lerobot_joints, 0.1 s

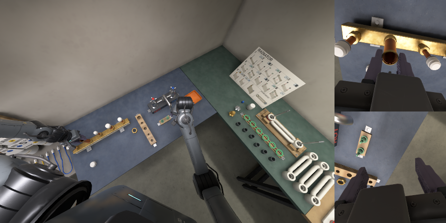R joints 19 -9 -37 84 17 -106 22, 462 33 231, 0 0 -100, 0 -100 0, 94. L joints -13 102 -70 104 -6 -2 148, 93 600 147, 0 0 -100, 81 -58 0, 31. Torso joints 637. Base. Head 22 69. Camera 212 21 945, 34 14 -93, 37 -93 0
{"right_j1.pos": 19.4, "right_j2.pos": -9.4, "right_j3.pos": -37.5, "right_j4.pos": 84.0, "right_j5.pos": 17.1, "right_j6.pos": -105.7, "right_j7.pos": 21.8, "right_grip.pos": 100, "left_j1.pos": -13.2, "left_j2.pos": 101.7, "left_j3.pos": -70.0, "left_j4.pos": 103.5, "left_j5.pos": -6.3, "left_j6.pos": -2.1, "left_j7.pos": 148.5, "left_grip.pos": 33, "t1.pos": 637.4, "forward.pos": 0.0, "left.pos": 0.0, "turn_left.pos": 0.0, "pan.pos": 21.9, "tilt.pos": 68.7}

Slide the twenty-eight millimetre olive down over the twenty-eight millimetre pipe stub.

{"right_j1.pos": 19.4, "right_j2.pos": -9.4, "right_j3.pos": -37.5, "right_j4.pos": 84.0, "right_j5.pos": 17.1, "right_j6.pos": -105.7, "right_j7.pos": 21.8, "right_grip.pos": 100, "left_j1.pos": -13.2, "left_j2.pos": 101.0, "left_j3.pos": -69.9, "left_j4.pos": 102.9, "left_j5.pos": -6.5, "left_j6.pos": -2.2, "left_j7.pos": 148.2, "left_grip.pos": 0, "t1.pos": 637.4, "forward.pos": 0.0, "left.pos": 0.0, "turn_left.pos": 0.0, "pan.pos": 22.0, "tilt.pos": 68.7}
